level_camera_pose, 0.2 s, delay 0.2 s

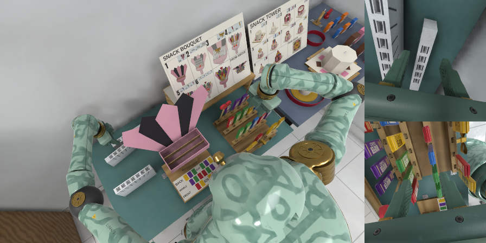R 262 703 381, 0 100 -1, 56 -1 -83, 44. L -372 847 325, 15 98 11, -59 0 80, 48. Base. Camera 905, -5 90 43, 100 5 0
R566676345500600499556499417044 L407712331515598511441500580048 B500500500

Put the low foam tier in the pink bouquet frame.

L407721331
